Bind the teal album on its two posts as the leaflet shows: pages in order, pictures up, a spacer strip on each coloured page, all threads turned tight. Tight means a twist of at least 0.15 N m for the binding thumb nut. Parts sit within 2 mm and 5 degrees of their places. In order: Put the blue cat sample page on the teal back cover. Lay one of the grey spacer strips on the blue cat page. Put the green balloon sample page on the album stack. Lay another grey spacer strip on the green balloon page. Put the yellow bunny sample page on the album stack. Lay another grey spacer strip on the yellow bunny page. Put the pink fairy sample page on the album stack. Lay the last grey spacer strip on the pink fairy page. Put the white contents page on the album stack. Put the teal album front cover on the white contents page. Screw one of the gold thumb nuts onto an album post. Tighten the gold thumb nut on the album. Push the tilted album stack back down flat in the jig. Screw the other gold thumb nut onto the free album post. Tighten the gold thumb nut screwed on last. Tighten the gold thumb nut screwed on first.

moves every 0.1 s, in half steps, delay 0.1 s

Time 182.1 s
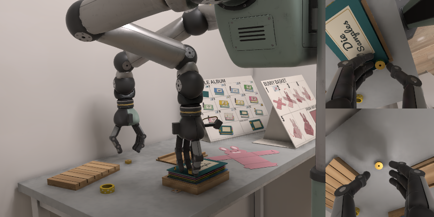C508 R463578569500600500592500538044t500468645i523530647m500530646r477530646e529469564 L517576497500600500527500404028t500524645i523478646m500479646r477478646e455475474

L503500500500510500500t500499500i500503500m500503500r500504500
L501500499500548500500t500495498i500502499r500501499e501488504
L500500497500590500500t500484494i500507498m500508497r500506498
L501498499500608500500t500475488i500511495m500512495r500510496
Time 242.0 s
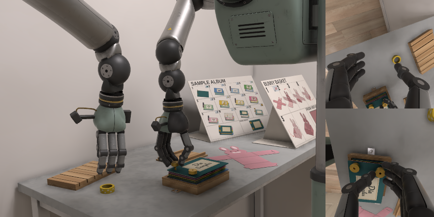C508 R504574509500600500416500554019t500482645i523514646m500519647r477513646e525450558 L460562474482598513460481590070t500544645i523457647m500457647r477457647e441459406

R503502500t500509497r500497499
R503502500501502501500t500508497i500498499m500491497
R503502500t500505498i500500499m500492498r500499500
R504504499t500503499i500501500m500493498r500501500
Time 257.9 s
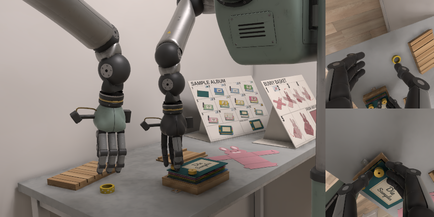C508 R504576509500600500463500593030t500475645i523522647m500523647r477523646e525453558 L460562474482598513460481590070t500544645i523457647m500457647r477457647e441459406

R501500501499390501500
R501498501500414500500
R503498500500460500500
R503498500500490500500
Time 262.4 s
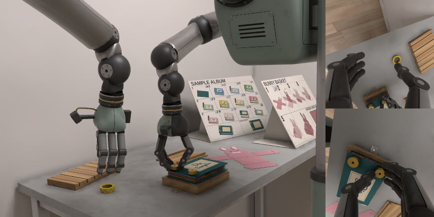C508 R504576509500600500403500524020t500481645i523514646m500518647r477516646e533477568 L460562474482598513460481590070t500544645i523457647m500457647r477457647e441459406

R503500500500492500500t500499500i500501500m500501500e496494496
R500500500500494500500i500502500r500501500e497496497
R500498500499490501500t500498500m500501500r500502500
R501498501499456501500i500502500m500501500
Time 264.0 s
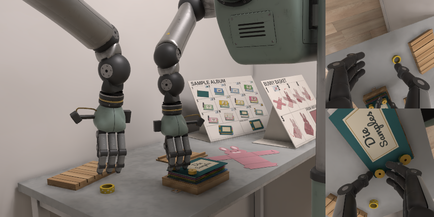C508 R503576509500600500553500415030t500475645i523523646m500523646r477522646e525455559 L460562474482598513460481590070t500544645i523457647m500457647r477457647e441459406

R503498500499388501500e504508507
R503500500499390501500e500502500
R504498502500390500500e500504500
R503498500500388500500
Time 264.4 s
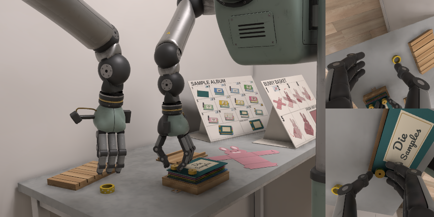C508 R503576509500600500599500483030t500475645i523523646m500523646r477522646e525455560 L460562474482598513460481590070t500544645i523457647m500457647r477457647e441459407

R503500500499388501500e500498500
R501498499499390501500e500500500
R503500500500390500500e501504504
R503498500500390500500e500506500
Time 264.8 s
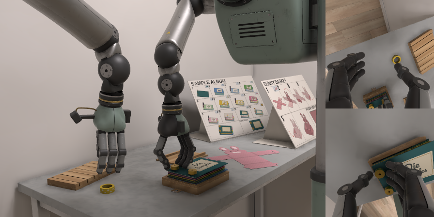C508 R503576509500600500578500563030t500475645i523523646m500523646r477522646e525455559 L460562474482598513460481590070t500544645i523457647m500457647r477457647e441459406

R503498500499388501500e500496500
R503498500499390501500e501504501
R503498500500390500500e500502500
R503500500500390500500e501504504
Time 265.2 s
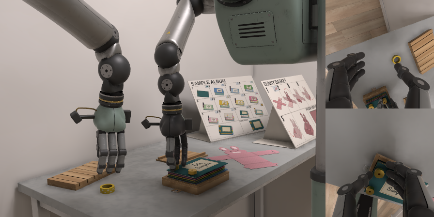C508 R503576509500600500514500599030t500475645i523523646m500523646r477522646e525455559 L460562474482598513460481590070t500544645i523457647m500457647r477457647e441459406

R503498500499388501500
R503500500499388501500
R503498500500396500500
R503498500500436500500
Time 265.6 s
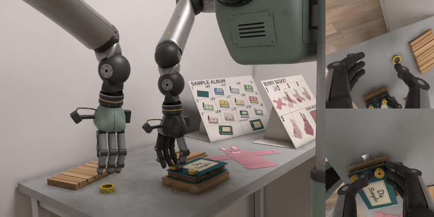C508 R503576509500600500436500577030t500475645i523523646m500523646r477522646e524453558 L460562474482598513460481590070t500544645i523457647m500457647r477457647e441459406

R503498500500478500500
hold
hold
R503500500500506500500t500501500i500499500r500499500
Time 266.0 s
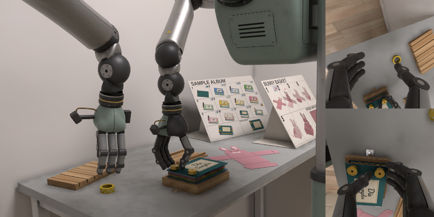C508 R503576509500600500416500555030t500475645i523523646m500523646r477522646e523450555 L460562474482598513460481590070t500544645i523457647m500457647r477457647e441459406

R501500499500510500500t500504500i500496500m500496500r500496500
hold
R503498500500510500500t500504500i500496500r500496500
R503498500500548500500t500504500i500496500m500496500r500497500
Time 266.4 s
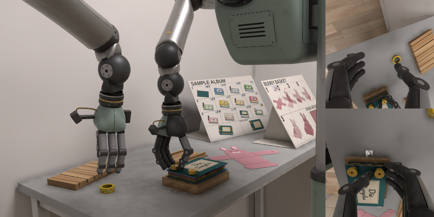C508 R503576508500600500419500559026t500477645i523520646m500520646r477520646e523450556 L460562474482598513460481590070t500544645i523457647m500457647r477457647e441459406

R504498499500588500500t500502499i500499500m500499500r500499500
R503500500500606500500t500512495i500494498m500494498r500494498
R503500500501610501500t500522490i500489496m500489496r500489496
R501498499501612501500t500525488i500488495m500486495r500487495
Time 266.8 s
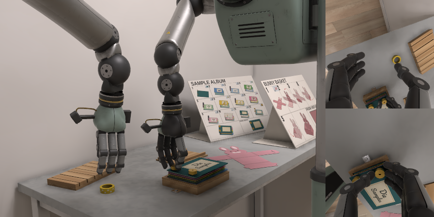C508 R503576508500600500462501592021t500481644i523517646m500519646r477517646e525456560 L460562474482598513460481590070t500544645i523457647m500457647r477457647e441459406

R501498501500612500500t500522490i500491497m500485495r500491497
R501500504501610499500t500515494m500481494
R503502503501612499500t500508497i500500501m500486496r500500501
R501502501501612499500t500504499i500504502m500489497r500504502
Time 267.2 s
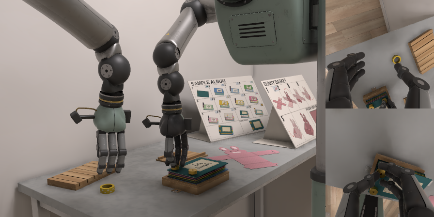C508 R503576508500600500544500590010t500492640i523505642m500520647r477505642e528463564 L460562474482598513460481590070t500544645i523457647m500457647r477457647e441459406

R503502500500608500500t500500501i500506503m500491498r500506503
R503504500500608500500t500497502i500506503m500493499r500506503e510528507
R504504499501612499500t500495502i500505502m500494498r500505502
R503504497501610499500t500494503i500504502m500495499r500504502
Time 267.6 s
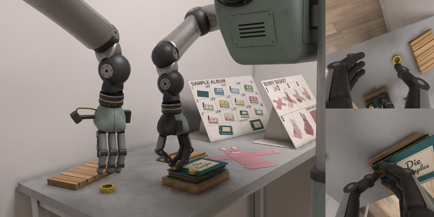C508 R503576509500600499596500526011t500491641i523510645m500520647r477510644e531470567 L460562474482598513460481590070t500544645i523457647m500457647r477457647e441459406

R501504499500610500500t500494503i500504501r500504501e503514500
R501504499500610500500t500493503m500496499e500508497
R501504499500612500500m500497499e500506497
R500506500500610500500t500493503e499500499
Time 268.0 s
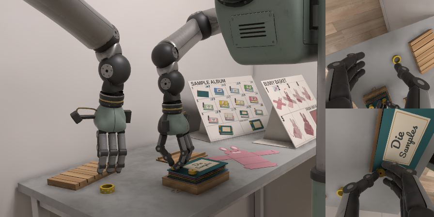C508 R503575509500600500584500445013t500489641i523514646m500520647r477514646e532474568 L460562474482598513460481590070t500544645i523457647m500457647r477457647e441459406

R501506501500610500500i500501500r500501500e500502500
R504506502499612499500t500494503m500497500e501502501
R506506503499610499500t500495503i500499500r500499500e501502501
R506506503500610497500t500497502e499500499
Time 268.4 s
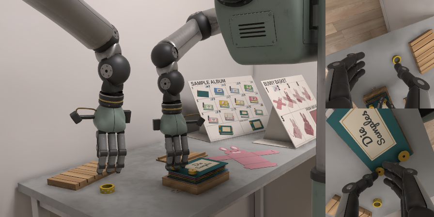C508 R503575509499600500515500401012t500488642i523515646m500517646r477515646e532473568 L460562474482598513460481590070t500544645i523457647m500457647r477457647e441459406

R506506500501612499500m500498499
R507506499500612500500e501502501
R507506499499610501500
R506506497500610500500t500496502m500499500e499500499
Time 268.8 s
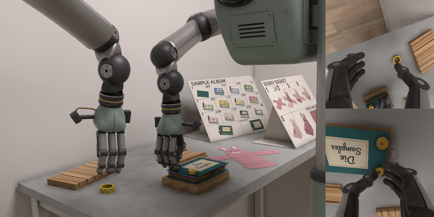C508 R503575509500600501436500423011t500487642i523514646m500516646r477514646e532474568 L460562474482598513460481590070t500544645i523457647m500457647r477457647e441459406

R506506495499610499500e500502500
R506506495499610499500i500501500r500501500e506520500
R504506496500602500500t500496502e510528505
R504506496499564501500
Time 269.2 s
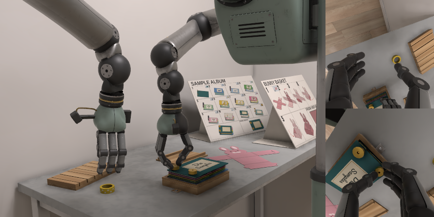C508 R503575509501600500400501506012t500487642i523515646m500516646r477514646e533476568 L460562474482598513460481590070t500544645i523457647m500457647r477457647e441459406

R503506494499522501500
hold
hold
R504504496499494501500m500500499
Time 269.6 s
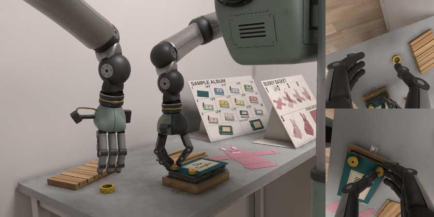C508 R503575509500600500403500525012t500487642i523515646m500516646r477515646e534477569 L460562474482598513460481590070t500544645i523457647m500457647r477457647e441459406

R503500497499490501500t500493502i500503500m500503500r500503500
Rt500490502i500507500m500506500r500507500
R503502497500490500500t500489502i500507500r500508500
R504504496500456500500t500489502m500504500
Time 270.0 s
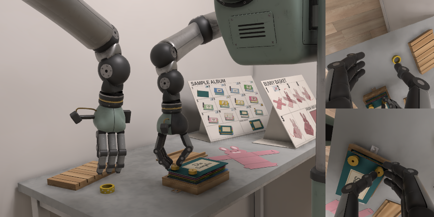C508 R503575509500600500402500521016t500485643i523518646m500518646r477517646e534477569 L460562474482598513460481590070t500544645i523457647m500457647r477457647e441459406

R504508496499416501500t500489502m500502500
R501504499499396501500e489472494
R501500501500390500500t500499500
R503498500500390500500
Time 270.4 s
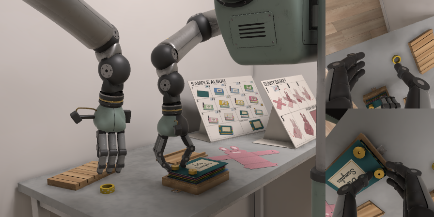C508 R503576508500600500405500469031t500474645i523522646m500522646r477523646e532474568 L460562474482598513460481590070t500544645i523457647m500457647r477457647e441459406

R504498499499390501500t500502500e488466490
R503498500499388501500
R503498500500388500500
R503500500500388500500e486468483
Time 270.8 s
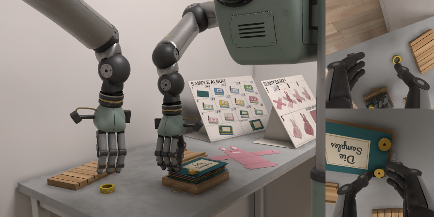C508 R503576509500600500470500405030t500475645i523522646m500522646r477523646e528465564 L460562474482598513460481590070t500544645i523457647m500457647r477457647e441459406

R501500501499388501500
R501498501499390501500e488464484
R504498502500390500500
R503498500500390500500
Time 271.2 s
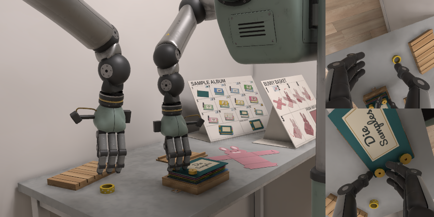C508 R503576509500600500553500415030t500475645i523522646m500522646r477523646e526457560 L460562474482598513460481590070t500544645i523457647m500457647r477457647e441459406

R503498500499390501500e497490494
R503498500500388500500e499496499
R503500500500390500500e499498499
R503500500499390501500e501506501
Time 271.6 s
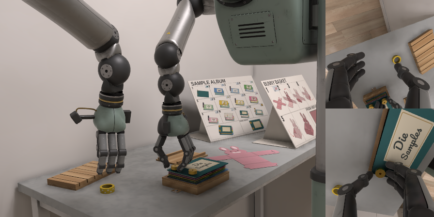C508 R503576509500600500599500483030t500475645i523522646m500522646r477523646e525455559 L460562474482598513460481590070t500544645i523457647m500457647r477457647e441459406

R503500500499388501500e500498500
R503498500500388500500e500504500
R503498500500390500500e500504500
R504500499500390500500e501504504
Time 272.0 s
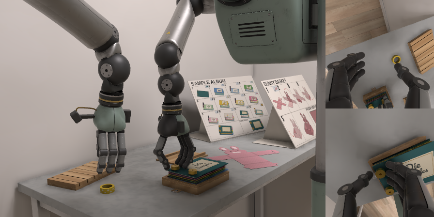C508 R503577509500600500578500563030t500475645i523522646m500522646r477523646e525455559 L460562474482598513460481590070t500544645i523457647m500457647r477457647e441459406

R501498499499390501500e500502500
R503500500499390501500e500498500
R501498501500390500500e499496499
R503498500500388500500e497498494
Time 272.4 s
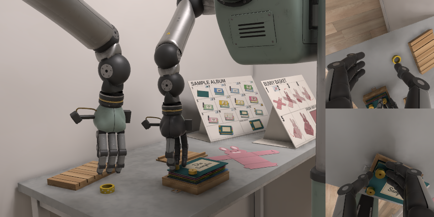C508 R503576509500600500505500600030t500475645i523522646m500522646r477523646e525455559 L460562474482598513460481590070t500544645i523457647m500457647r477457647e441459406

R503498500499388501500
R503498500499388501500
R503498500500396500500
R503500500500438500500
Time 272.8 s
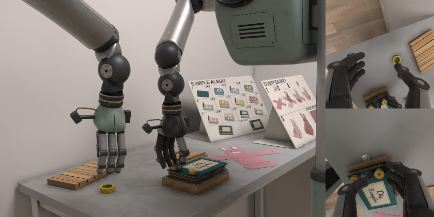C508 R503576508500600500428500570030t500475645i523522646m500522646r477523646e523450555 L460562474482598513460481590070t500544645i523457647m500457647r477457647e441459406

R501498501500478500500
hold
hold
R506500500503506506500t500501500i500499500m500499500r500499500
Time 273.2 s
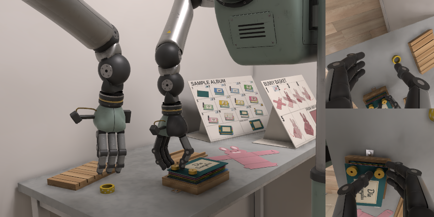C508 R503576509500600500416500555030t500475645i523522646m500522646r477523646e523449554 L460562474482598513460481590070t500544645i523457647m500457647r477457647e441459406

R508500500505510509500t500504500i500496500m500495500r500496500
R506498500504508507500
R503498500503510503500t500504500i500496500m500495500r500496500
R503498500500544500500t500504500i500497500r500496500e506532519
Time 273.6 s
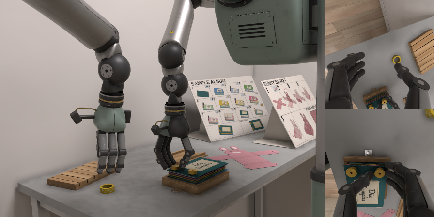C508 R504576509496600503420495560023t500478645i523519646m500519646r477520646e523449554 L460562474482598513460481590070t500544645i523457647m500457647r477457647e441459406

R503500497500584500500t500506498m500497499r500498499e510554529
R503500500500602500500t500515494i500493498m500492497r500493498
R503500500500596500500t500523489i500489496m500486495r500489496
R501498499501558501500m500485495
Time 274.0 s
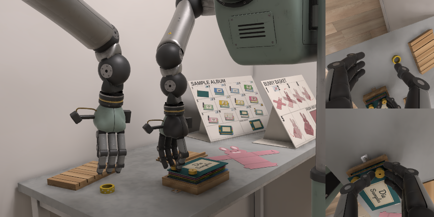C508 R504576508499600504469496595019t500482644i523515645m500519647r477515645e525459559 L460562474482598513460481590070t500544645i523457647m500457647r477457647e441459406

R501498501501522501500t500520491i500492497m500483494
Rt500515494i500497500r500497500
Rt500510497i500500501m500485495r500500501
R501504501501506499500t500507498i500502501m500487496r500501501
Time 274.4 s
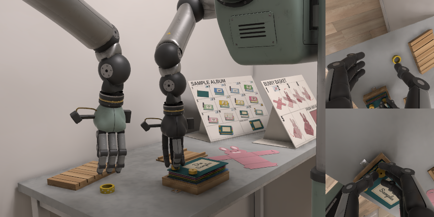C508 R504576508499600505486495599010t500491640i523506643m500519647r477507643e525459559 L460562474482598513460481590070t500544645i523457647m500457647r477457647e441459406

R500504500504544499500t500508497i500501500
R500506497507584499500t500509496m500487496
R497506497509602497500i500499500r500499500
R496506498509604497500t500510496m500485496
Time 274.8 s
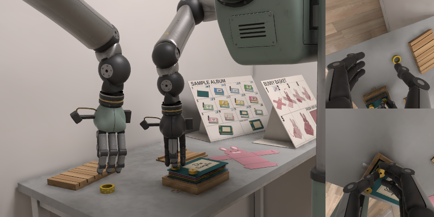C508 R503576508503600508529492595010t500491641i523507643m500519647r477508643e525464558 L460562474482598513460481590070t500544645i523457647m500457647r477457647e441459406

R496506498507606496500t500510496i500498500m500484495
R496506501506606495500t500511495i500497499m500482494r500497499e504526502
R498506504504606496500i500497499m500480493r500497499e504512504
R500506506501606499500t500510496
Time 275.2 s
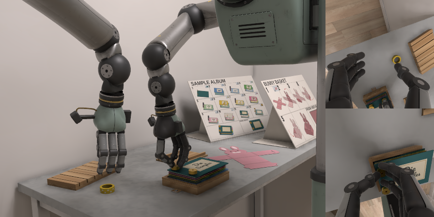C508 R502576508511599507583487554010t500493640i523506643m500521648r477507643e525469558 L460562474482598513460481590070t500544645i523457647m500457647r477457647e441459406

R501506507500606500500t500506498i500500501m500482495r500500501
R503506506500606500500t500502500i500503502m500484496r500503502e531532539
R505506506500606500500t500498501i500505502m500486496r500505502
R505506506500606500500t500495502i500506502m500488497r500506502
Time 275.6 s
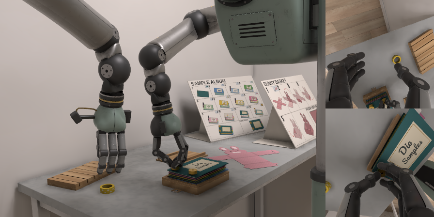C508 R502576510513599496593486467010t500493641i523505644m500521648r477506644e532475567 L460562474482598513460481590070t500544645i523457647m500457647r477457647e441459406

R507508504500606500500
R507508504501604501500
R506508503501596501500e536530527
R506508503500588500500m500490497e523504522
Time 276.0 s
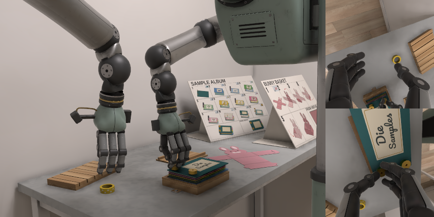C508 R503576510506599488542486410010t500491641i523510645m500520648r477511645e540482575 L460562474482598513460481590070t500544645i523457647m500457647r477457647e441459406

R506508503500584500500e518498519
R507508502500582500500
R507508502500582500500
R508508500500582500500
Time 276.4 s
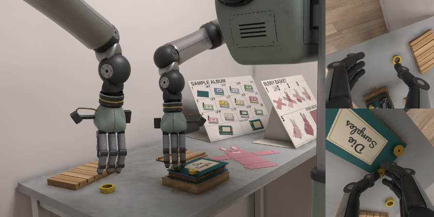C508 R504576510498599486488486402011t500491641i523510645m500519648r477511645e544482578 L460562474482598513460481590070t500544645i523457647m500457647r477457647e441459406

R507508499500582500500
R507508499500578500500e499500499
R506508500500548500500e492484500
R504508502500516500500
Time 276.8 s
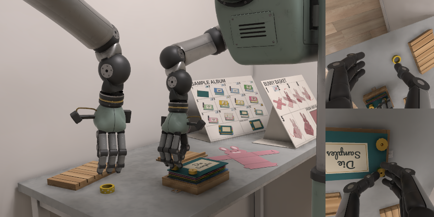C508 R505576510491599489434486426010t500491641i523511645m500519648r477511645e546485578 L460562474482598513460481590070t500544645i523457647m500457647r477457647e441459406

hold
R504508502500500500500
hold
Rt500499501m500494498
R504504502501494501500m500498499
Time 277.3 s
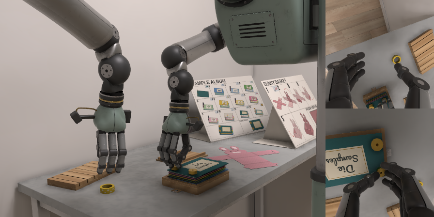C508 R505576510490599490428486432010t500491641i523511645m500519648r477511645e545484578 L460562474482598513460481590070t500544645i523457647m500457647r477457647e441459406

R503502500503490500500t500499500m500501500
R501500499504494496500i500501500r500501500e482490487
R501502499506498495500t500498500i500502500m500501500r500502500e474482481
R500502497507498493500
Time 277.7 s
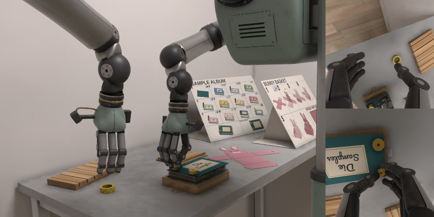C508 R505576510493599493431490429012t500491641i523511645m500521648r477512645e542482576 L460562474482598513460481590070t500544645i523457647m500457647r477457647e441459406

R499502496507498493500t500495501i500504500m500503500r500504500
R500502497507498493500t500488502i500509500m500506499r500508500
R500502497507492493500t500484504i500509501m500504499r500509501
R500502497506456495500t500482504i500508501m500501499
